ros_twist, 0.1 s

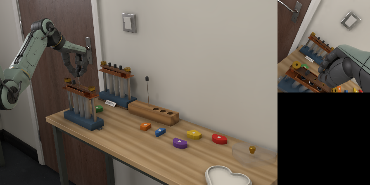R 604 322 233, 9 1 -100, 99 14 9, 1, tips 20 47 148, 31 65 149, 8 69 149, -14 52 68. Base. Camera -97 -1155 749, 53 77 -36, 81 -58 -5

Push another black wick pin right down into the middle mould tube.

twist: {linear: {x: 0.000, y: 0.001, z: -0.095}, angular: {x: 0.00, y: 0.00, z: 0.00}}
gripper: {position: 0.000}
thumb: {thumb_x: 0.000, thumb_y: 0.000, thumb_z: 0.000}
index: {index_x: 0.000, index_y: 0.000, index_z: 0.000}
middle: {middle_x: 0.000, middle_y: 0.000, middle_z: 0.000}
ring: {ring_x: 0.000, ring_y: 0.000, ring_z: 0.000}
cmd_vel: {linear: {x: 0.000, y: 0.000}, angular: {z: 0.00}}
